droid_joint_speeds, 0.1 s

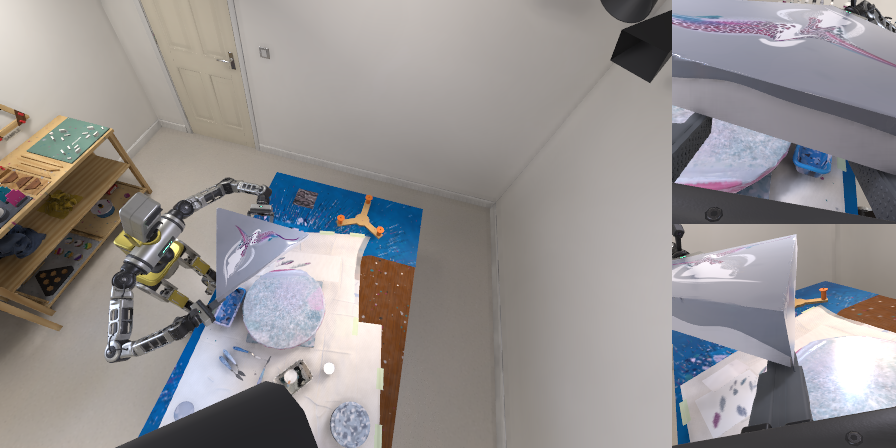R joints 60 60 -45 105 -53 42 -49, 503 -133 1119, 38 91 -15, 92 -37 8, 0. L joints 49 70 -28 90 -37 72 -65, 469 280 1118, 27 -93 -23, -96 -26 -7, 110. Torso joints 366. Base. Camera 1058 -437 2489, -13 54 -83, 94 34 7

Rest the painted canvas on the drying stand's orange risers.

[0.01, -0.02, -0.01, -0.02, -0.01, 0.01, 0.00, 1.00, 0.01, -0.02, -0.01, -0.03, -0.01, 0.01, 0.00, 0.00, 0.000, -0.019, 0.000, -0.13]
